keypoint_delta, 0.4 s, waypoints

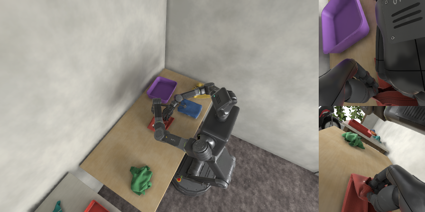R 74 1299 822, -19 93 -32, -67 -36 -64, 0, tips 15 46 121, 22 56 125, 3 54 124, -12 50 122, -28 52 109. L -27 1300 883, -19 93 -33, -14 -35 -92, 0, tips 14 -41 125, 20 -52 126, 5 -52 126, -13 -47 122, -28 -49 109. Base. Camera 1383, 0 80 60, 100 0 0

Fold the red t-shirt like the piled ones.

R518524531498499496498498496t504522488i498482492m501493497r500501500l500501500 L518523532499498496498499496t505465483i499519491m500510495r500499500l500500500 B500500500
